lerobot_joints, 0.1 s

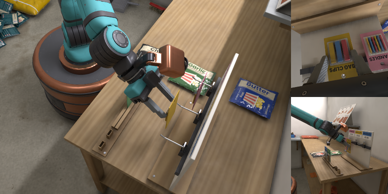R joints -14 1 110 57 36 -76, 740 284 163, 50 64 -59, -79 62 0, 53. Camera 1066 125 730, -53 15 -83, 17 98 7
{"j1.pos": -14.1, "j2.pos": 1.0, "j3.pos": 110.3, "j4.pos": 57.4, "j5.pos": 36.0, "j6.pos": -76.4, "grip.pos": 48}

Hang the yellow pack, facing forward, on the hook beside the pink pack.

{"j1.pos": -15.0, "j2.pos": 2.3, "j3.pos": 109.2, "j4.pos": 57.3, "j5.pos": 35.2, "j6.pos": -75.9, "grip.pos": 46}
